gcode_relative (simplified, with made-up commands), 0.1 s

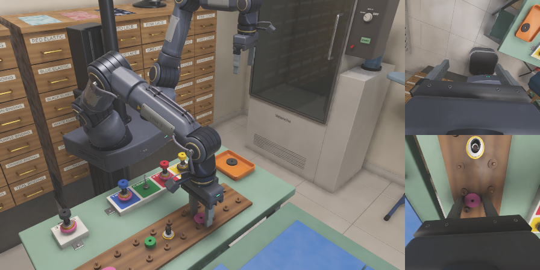R 604 -324 24, 0 0 -100, -97 26 0, 47. L 443 213 259, 0 0 -100, 0 -100 0, 110. Base. Camera 928 -832 624, -46 73 -50, 84 54 1

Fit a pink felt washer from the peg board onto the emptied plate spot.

T1 G91 G1 X0.2 Y0.5 Z0.1
